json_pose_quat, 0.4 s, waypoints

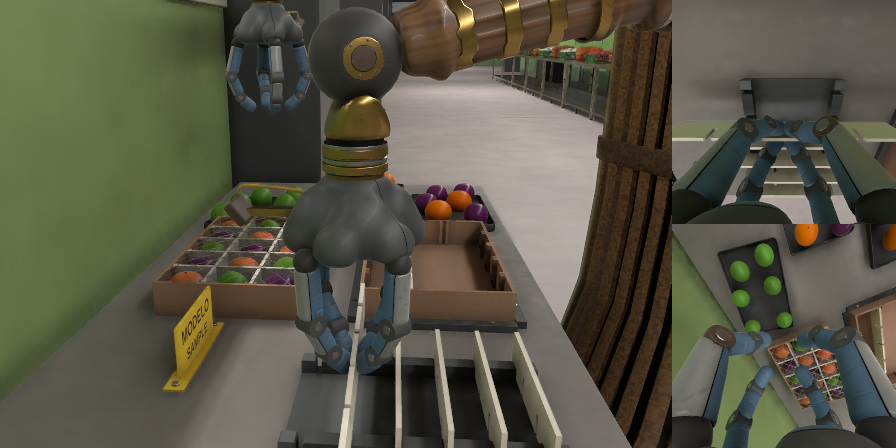R 665 -247 1080, 0 0 -100, 0 100 0, 56, tips 0 -38 179, 38 0 179, 0 38 179, -38 0 179. L 717 435 898, 0 0 -100, 40 -92 0, 7, tips 0 13 177, 12 1 178, -1 -13 177, -13 -1 178. Camera 891 965 1195, -27 -92 -28, -96 28 0
{"right": {"position": [0.665, -0.247, 1.080], "rotation": [0.001, 0.000, -1.000, 0.000], "gripper": 0.056, "thumb": [0.000, -0.038, 0.179], "index": [0.038, 0.000, 0.179], "middle": [0.000, 0.038, 0.179], "ring": [-0.038, 0.000, 0.179]}, "left": {"position": [0.717, 0.435, 0.898], "rotation": [0.000, -0.979, -0.203, 0.000], "gripper": 0.007, "thumb": [0.000, 0.013, 0.177], "index": [0.012, 0.001, 0.178], "middle": [-0.001, -0.013, 0.177], "ring": [-0.013, -0.001, 0.178]}}

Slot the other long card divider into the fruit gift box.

{"right": {"position": [0.666, -0.247, 1.079], "thumb": [0.000, -0.037, 0.179]}, "left": {"position": [0.711, 0.426, 0.938], "rotation": [0.000, -0.979, -0.203, 0.001], "gripper": 0.000, "thumb": [0.000, 0.000, 0.170], "index": [-0.008, 0.000, 0.165], "middle": [0.001, 0.005, 0.166], "ring": [0.007, 0.003, 0.165]}}
